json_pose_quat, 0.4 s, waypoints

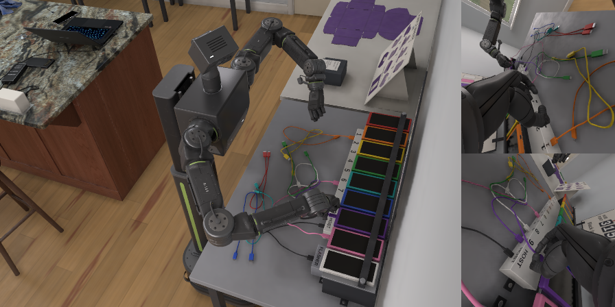R 521 -173 102, 21 0 -98, 0 100 0, 0, tips 15 30 91, 16 44 93, 5 37 62, -9 33 56, -18 33 50. L 368 257 139, 35 0 -94, 0 100 0, 16, tips 14 -19 91, 14 -59 92, 5 -37 62, -8 -34 55, -18 -33 50. Base. Camera 712 -1091 1370, -35 61 -71, 91 39 -11
{"right": {"position": [0.521, -0.173, 0.102], "rotation": [0.105, -0.001, 0.994, 0.000], "gripper": 0.000, "thumb": [0.015, 0.030, 0.091], "index": [0.016, 0.044, 0.093], "middle": [0.005, 0.037, 0.062], "ring": [-0.009, 0.033, 0.056], "little": [-0.018, 0.033, 0.050]}, "left": {"position": [0.368, 0.257, 0.139], "rotation": [0.176, -0.001, 0.984, 0.001], "gripper": 0.016, "thumb": [0.014, -0.019, 0.091], "index": [0.014, -0.059, 0.092], "middle": [0.005, -0.037, 0.062], "ring": [-0.008, -0.034, 0.055], "little": [-0.018, -0.033, 0.050]}, "base": [0.000, 0.000, 0.000]}

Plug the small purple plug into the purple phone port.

{"right": {"position": [0.529, -0.173, 0.102], "thumb": [0.015, 0.035, 0.088], "index": [0.017, 0.038, 0.089], "middle": [0.005, 0.037, 0.059], "ring": [-0.009, 0.034, 0.053], "little": [-0.017, 0.033, 0.047]}, "left": {"thumb": [0.014, -0.020, 0.091], "index": [0.014, -0.058, 0.092]}}
